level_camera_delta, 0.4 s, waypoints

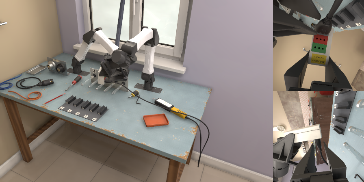R -144 689 1241, -30 21 -93, -7 97 25, 31. L -184 629 1205, -90 35 27, -19 26 -95, 50. Camera 853, 2 53 85, 100 -3 0

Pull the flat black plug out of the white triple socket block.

R496504481500500500500 L500500500500500500490
